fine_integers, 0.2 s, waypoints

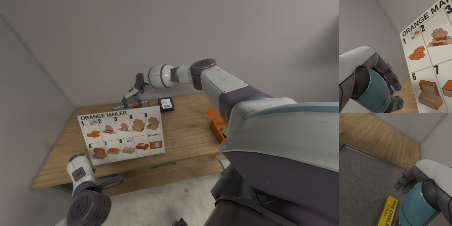R 849 -308 900, -1 0 -100, 63 78 -1, 98, tips 21 -1 154, 30 117 155, 6 117 155. L 535 93 981, 61 6 -79, -79 -7 -61, 13, tips 21 -42 153, 30 -75 154, 6 -75 154. Base. Head -42 45. Camera 124 -54 1523, 53 -47 -71, -67 -74 0
84948,-30769,89992,-10441,-29499,28,9811,2144,-130,15360,2974,11722,15484,600,11721,15490,53451,9268,98089,-19141,17415,-5895,1271,2130,-4152,15350,2997,-7472,15450,626,-7454,15450,0,0,0,-7322,7843

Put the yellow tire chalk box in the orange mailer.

85099,-30763,87492,-10470,-29539,12,9196,2144,270,15360,2974,11322,15484,600,11221,15490,53465,9268,98176,-19135,17409,-5909,1268,2133,-4142,15350,2995,-7465,15378,626,-7451,15454,19,1,0,-7295,7837
